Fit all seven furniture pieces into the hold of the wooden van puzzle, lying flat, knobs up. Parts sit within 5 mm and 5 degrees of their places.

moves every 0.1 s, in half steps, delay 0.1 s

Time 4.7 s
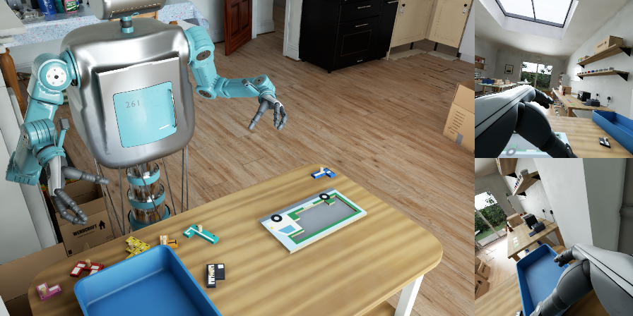C533 R413653449585552492477523405096t515488623i521606624m504606625e339674513 L521663560462550422429538559096t515512623i521394624m504394625e470667656

hold
R500506500e506510502 L500506500
R501522498e517528504 L500520500e498520496
R501538498e523548506 L501538498e497534495
R501550498e524556509 L501550498e495542493
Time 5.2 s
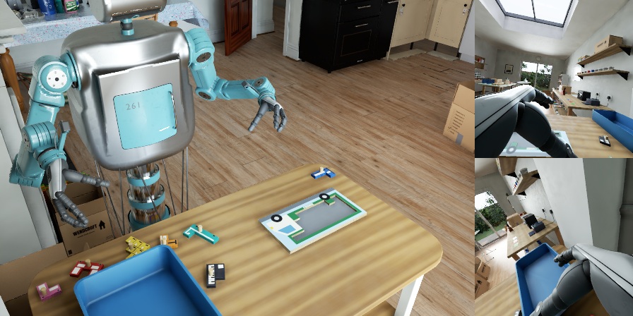C533 R413656449585552492477523405096t515488623i521606624m504606625e340676513 L521666560462550422429538559096t515512623i521394624m504394625e470669656

R500552500e522558511 L500552500e492544491
R499548502e520554507 L500546500e492544491
R499536502e521550497 L500536500e497540495
R500518500e520538491 L499520502e500530497
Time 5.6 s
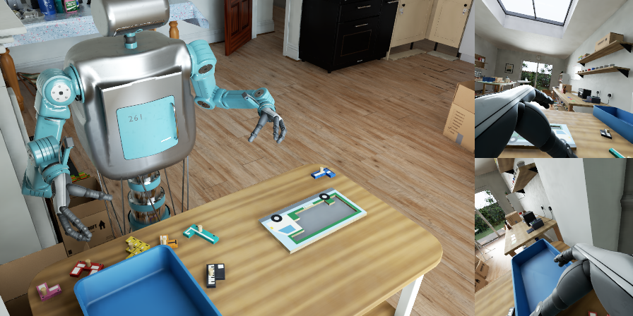C533 R413668449585553492477523405096t515488623i521606624m504606625e346691515 L522677560462550422429538559096t515512623i521394624m504394625e468680654

Re514516493
hold
hold
hold
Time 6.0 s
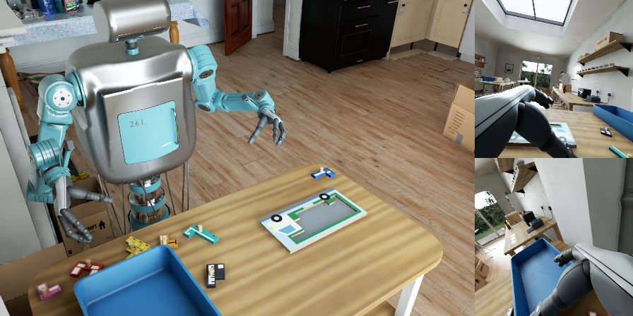C533 R413668449585552492477523405096t515488623i521606624m504606625e348693514 L521677560462550422429538559096t515512623i521394624m504394625e468682654

L498502496500502500500
L489504485503508497500t500494501i500506501m500506500
L475508471506518492500t500489501i500511501m500512500
R500500500 L462512458509526489500t500489501i500512501m500512500
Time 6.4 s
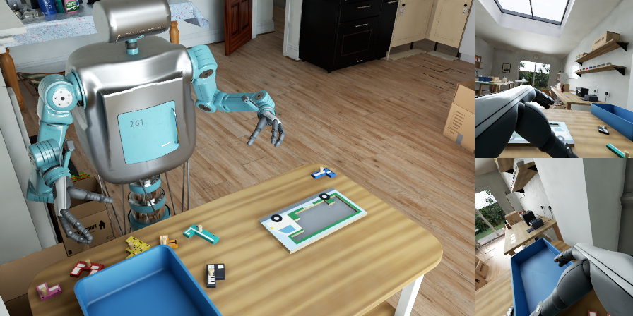C533 R413668449585552492477523405096t515488623i521606624m504606625e348693514 L519679557458553426434538564091t515506624i521401626m504399625e471682653

L456514450510532485500t500488500i500512500m500512500
L451514446510534485500t500488500i500511500m500512500
L449514445508534484500t500488500i500511500m500512500
L449516445508534484500t500488500i500511500m500512500
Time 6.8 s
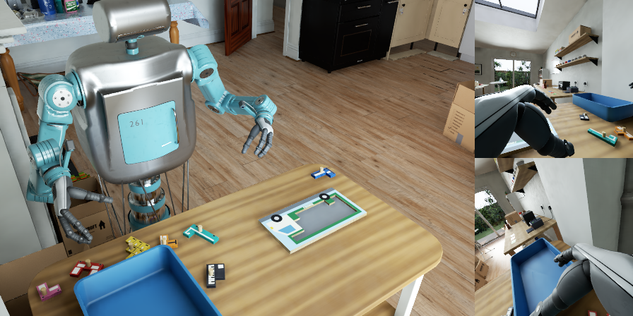C533 R413668449585552492477523405096t515488623i521606624m504606625e348693514 L510682548449561439452539579065t515494624i521414626m504413625e480682651

L451516446507534482500t500489500i500511500m500512500
L451516446506534484500t500490500i500512500m500512500
L449516445504534483500t500491500i500511500m500511500
L449514445503534481500t500491500i500506500m500505500
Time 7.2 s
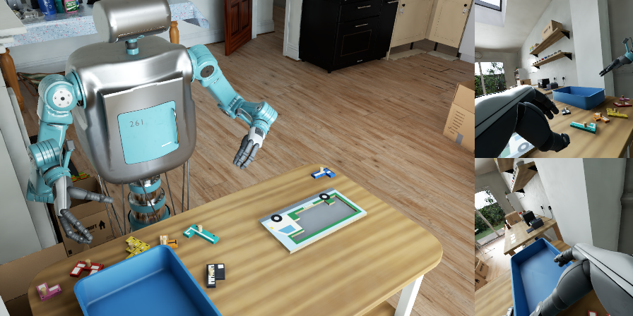C533 R413668449585553492477523405096t515488623i521606624m504606625e348693514 L499685537444571456479539589038t515481624i521428626m504428625e493683644

L449514445503534481500t500497500i500504500m500504500
L448516447501534483500t500496500e537514424
L448516447498534483500t500498499i500503499
L448514447497534482500t500493498i500505498m500503499
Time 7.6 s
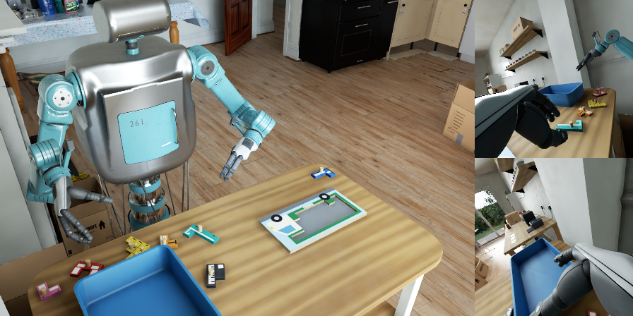C533 R413668449585553492477523405096t515488623i521606624m504606625e348693514 L488689526445579471508539592027t515475625i521433626m504433625e504685629

L448514447497534482500t500499500i500500499m500501500
L447514445497534482500i500498501m500499500
L447516445494532482500m500499500
L447516448493532484500
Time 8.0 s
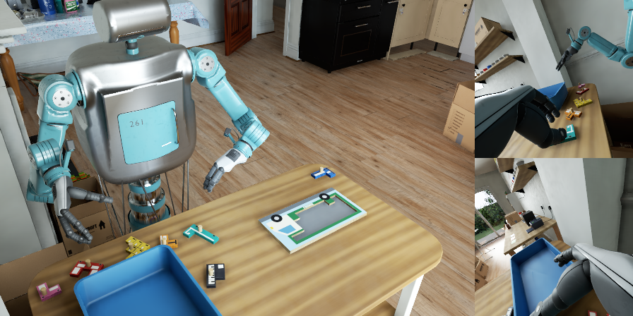C533 R413668449585553492477523405096t515488623i521606624m504606625e348693514 L477693515451585483536538585024t515473624i521434625m504434625e508687611

L447516448493534484500
L447516448493534484500
L447516448490534484500
L447516448489534485500
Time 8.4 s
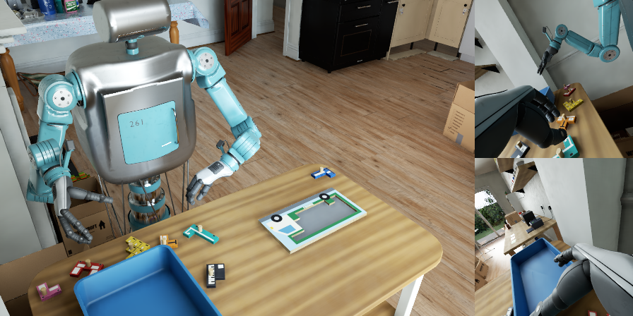C533 R413668449585553492477523405096t515488623i521606624m504606625e348693514 L464697502459590490563536569025t515473624i521433626m504434625e506687589

L447516448489534485500
L447516448489532485500
L448516449487532487500
L452518452486532488500e482470431
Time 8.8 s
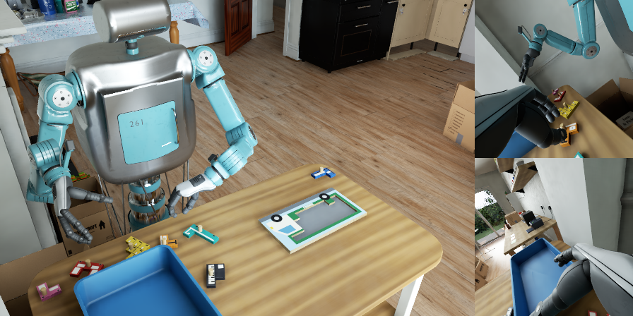C533 R413668449585553492477523405096t515488623i521606624m504606625e348693514 L455700493465593492579534551025t515473624i521433626m504434625e503684576

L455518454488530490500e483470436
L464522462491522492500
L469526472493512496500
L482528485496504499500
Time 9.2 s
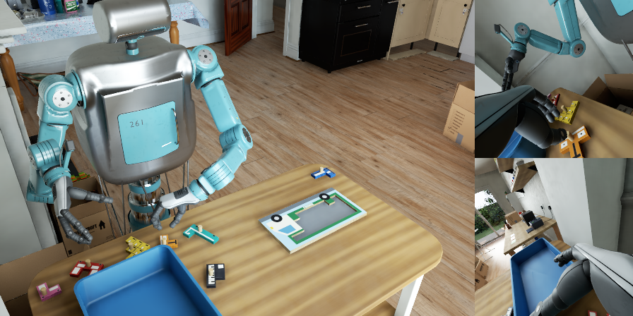C533 R413668449585553492477523405096t515488623i521606624m504606625e348693514 L446705484469595491589532532025t515473624i521433626m504434625e498679562

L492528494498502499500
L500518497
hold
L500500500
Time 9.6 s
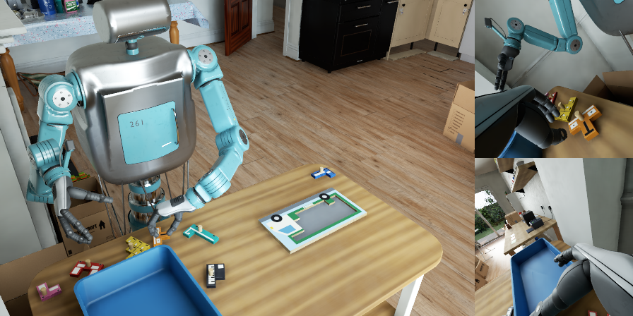C533 R413668449585552492477523405096t515488623i521606624m504606625e348693514 L444709482470595490590532530025t515473624i521433626m504434625e495679560

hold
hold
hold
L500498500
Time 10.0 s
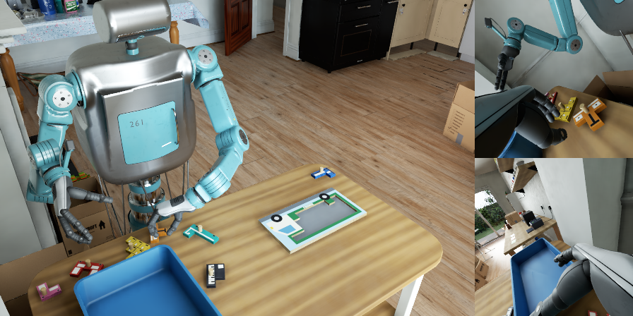C533 R413668449585552492477523405096t515488623i521606624m504606625e348693514 L444709482470595490590532530025t515473624i521433626m504434625e495679560

L497480503
L493462512
L475466534
L459486552
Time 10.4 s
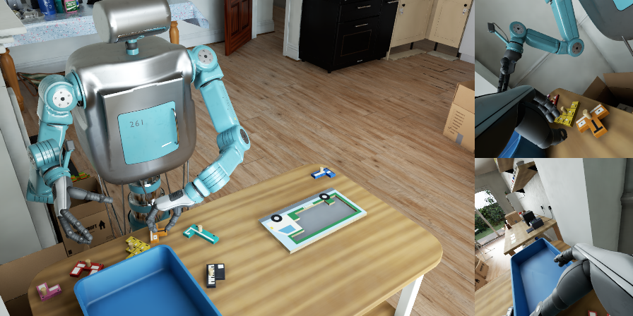C533 R413668449585552492477523405096t515488623i521606624m504606625e348693514 L443704484470595490590532530025t515473624i521433626m504434625e496678560

L457506555
L464518543
L480526525
L492528509
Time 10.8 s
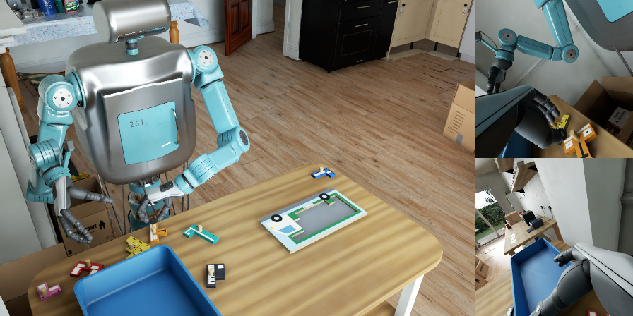C533 R413668449585552492477523405096t515488623i521606624m504606625e348693514 L434707494470595490590532530025t515473624i521433626m504434625e495684568

L500520500
hold
L500500500
hold
hold
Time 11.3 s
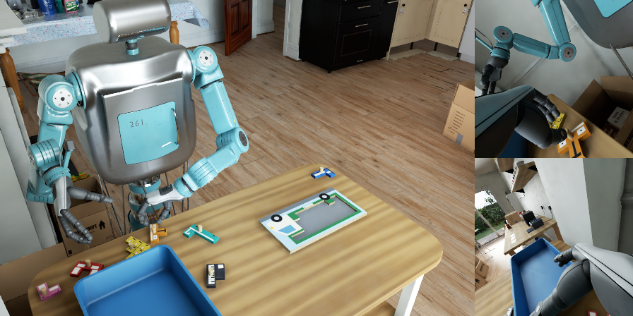C533 R413668449585552492477523405096t515488623i521606624m504606625e348693514 L434709495470595490590532530025t515473624i521433626m504434625e495685569

hold
L500516500
L500530500
L499530502
L499524502t500497500i500504500m500502500
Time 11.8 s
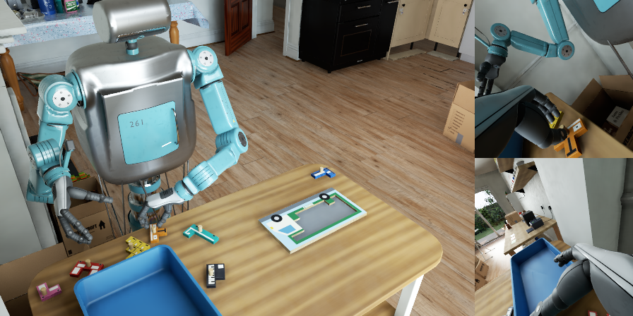C533 R413668449585552492477523405096t515488623i521606624m504606625e348693514 L434714495470595490590532530025t515473624i521433626m504434625e494686570

L500516500t500494500i500506500m500504500
Li500506500m500504500
L500502500t500495500i500507499m500504500
L500502500t500496500i500507499m500504500
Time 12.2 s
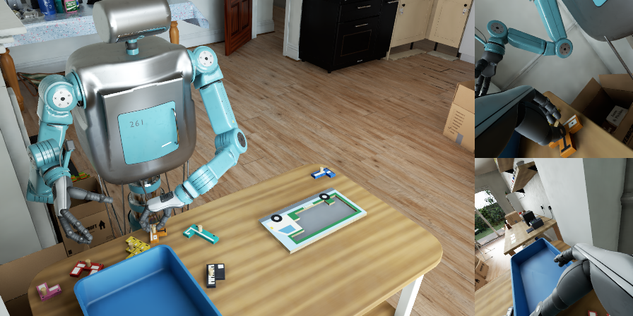C533 R413668449585552492477523405096t515488623i521606624m504606625e348693514 L434716495470595490590532530014t515468624i521440626m504438625e493686570

Lt500496500i500506500m500504500
Lt500496500i500503500m500505500
Lt500499500i500498500m500505500
Lt500497499i500502499m500500499
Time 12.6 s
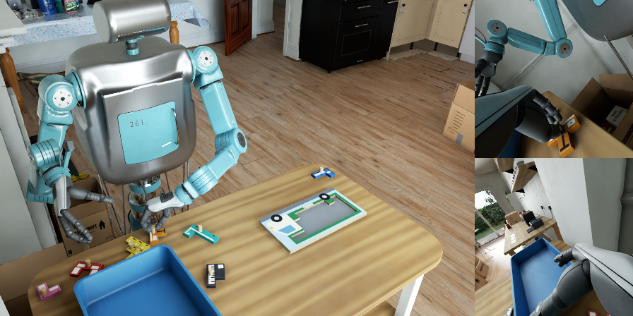C533 R413668449585552492477523405096t515488623i521606624m504606625e348693514 L434716495470595490590532530007t515465625i521444626m504441626e493686570

Lt500494498i500505499m500501499
Lt500496498i500503499m500500499
Lt500496499i500502499m500502499
Lm500503499
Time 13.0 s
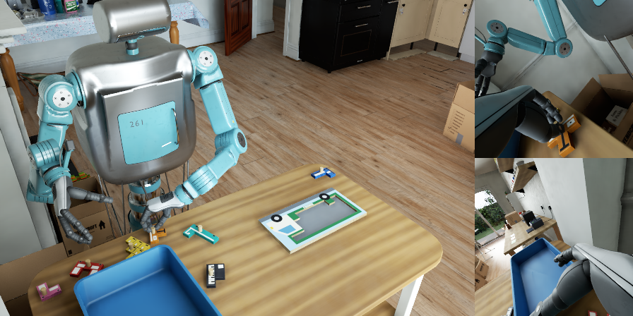C533 R413668449585552492477523405096t515488623i521606624m504606625e348693514 L434716495470595490590532530005t515464624i521446625m504441625e493686570

L500492500t500496499i500502500
L500484500
L500472500t500495499
L500462500
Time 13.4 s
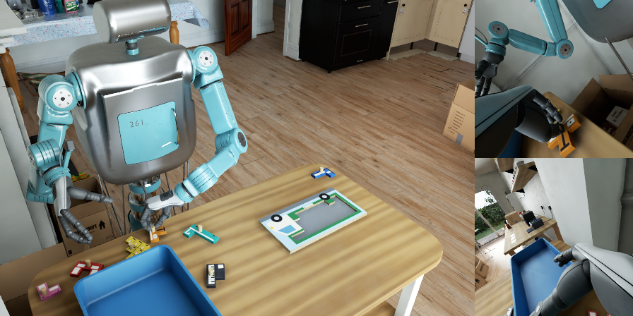C533 R413668449585552492477523405096t515488623i521606624m504606625e348693514 L434713495470595490590532530005t516463624i521447625m504441625e494686570

L500458500m500503499
L500464500i499502499m500504498
L500478500t500495498i499503499
hold
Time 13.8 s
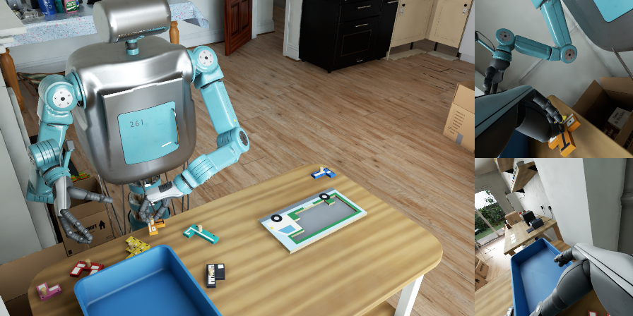C533 R413668449585552492477523405096t515488623i521606624m504606625e348693514 L434706495470595490590532530004t516463624i521447625m504441625e495684568

Lt500494498m501504499
hold
L502498501500498500500m501503499
L512488502500490500500t499495499i500501500
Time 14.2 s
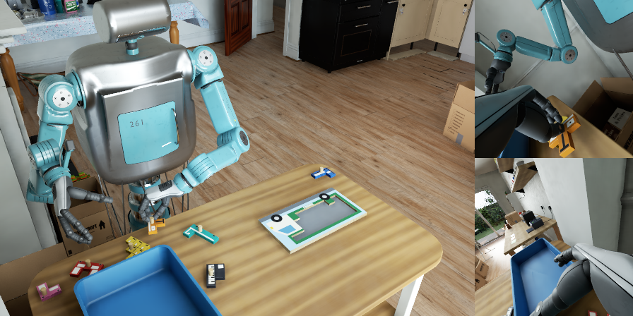C533 R413668449585552492477523405096t515488623i521606624m504606625e348693514 L434705495470595490590532530003t516463624i521448625m504441626e496684568

L525480505500480500500t499496499
L541480510500470500500t499497499
L551484514500464500500
L557490516500462500500
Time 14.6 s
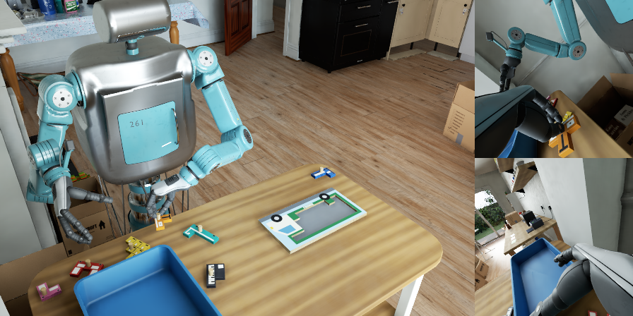C533 R413668449585552492477523405096t515488623i521606624m504606625e348693514 L441702496472595485584531545003t516463624i521448625m504441626e499685573

L560494516500462500500i500499500
L560498516501462498500
L558500515501460498500
L558500515498460499500
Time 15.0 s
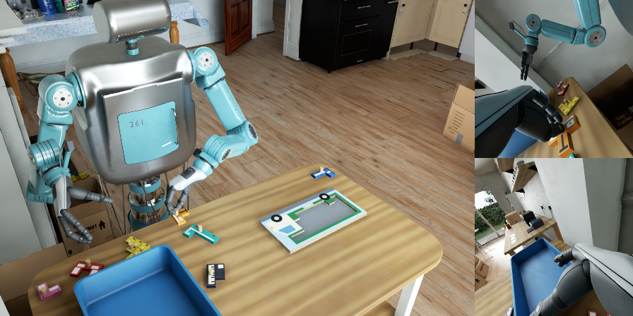C533 R413668449585552492477523405096t515488623i521606624m504606625e348693514 L455701500479595478565531569004t516463624i521447625m504441626e504688588

L558500515498462499500
L560500516500462500500
L559500513501462498500
L559500513501462498500
